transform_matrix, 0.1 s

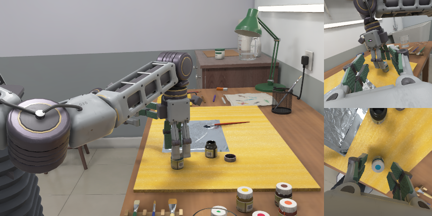R 648 -164 68, 0 0 -100, 2 -100 0, 64. L 582 -52 144, 54 -84 0, -84 -54 -1, 66. Camera 422 -982 439, 22 93 -28, 97 -24 -4
right matrix: 1.000 0.016 -0.004 0.648 0.016 -1.000 -0.001 -0.164 -0.004 0.001 -1.000 0.068; gripper: 0.064
left matrix: -0.003 -0.844 0.536 0.582 -0.006 -0.536 -0.844 -0.052 1.000 -0.006 -0.003 0.144; gripper: 0.066

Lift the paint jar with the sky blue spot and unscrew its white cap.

right matrix: 1.000 0.016 -0.003 0.647 0.016 -1.000 -0.001 -0.163 -0.004 0.001 -1.000 0.069; gripper: 0.024
